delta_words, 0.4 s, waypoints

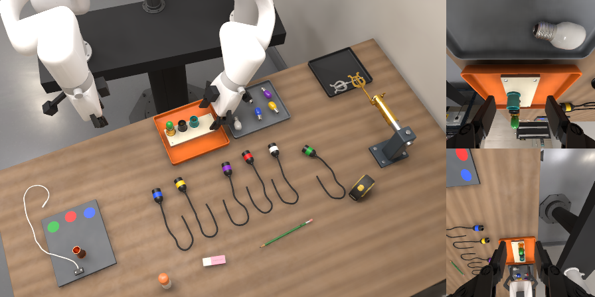R -307 965 580, 8 100 4, -32 -1 95, 45. L -17 1131 678, -42 89 -19, 40 -1 -92, 76. Camera 1195, 2 90 45, 100 -2 0

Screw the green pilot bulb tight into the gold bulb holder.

R right 0 L right 30 up 83 away 14 tipaway 0
